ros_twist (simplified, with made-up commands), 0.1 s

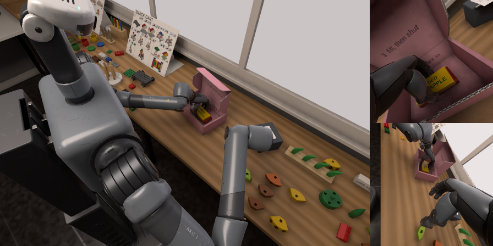R 476 -173 985, -3 -7 -100, 48 87 -7, 67, tips 17 5 124, 27 88 125, 6 89 125, -16 89 121. L 549 162 839, 3 -4 -100, -100 -5 -3, 50, tips 17 -11 123, 26 -77 124, 6 -78 124, -15 -78 121. Base. Camera 78 -450 1710, 32 53 -79, 86 -52 0

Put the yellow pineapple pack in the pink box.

right_twist: {linear: {x: 0.000, y: 0.000, z: 0.000}, angular: {x: 0.00, y: 0.00, z: 0.00}}
right_gripper: {position: 0.067}
right_thumb: {thumb_x: 0.000, thumb_y: 0.000, thumb_z: 0.000}
right_index: {index_x: 0.000, index_y: 0.000, index_z: 0.000}
right_middle: {middle_x: 0.000, middle_y: 0.000, middle_z: 0.000}
right_ring: {ring_x: 0.000, ring_y: 0.000, ring_z: 0.000}
left_twist: {linear: {x: 0.003, y: -0.005, z: -0.004}, angular: {x: 0.00, y: 0.00, z: 0.00}}
left_gripper: {position: 0.035}
left_thumb: {thumb_x: -0.002, thumb_y: 0.059, thumb_z: 0.009}
left_index: {index_x: 0.000, index_y: -0.030, index_z: 0.007}
left_middle: {middle_x: 0.000, middle_y: -0.017, middle_z: 0.007}
left_ring: {ring_x: -0.001, ring_y: -0.009, ring_z: 0.002}
cmd_vel: {linear: {x: 0.000, y: 0.000}, angular: {z: 0.00}}
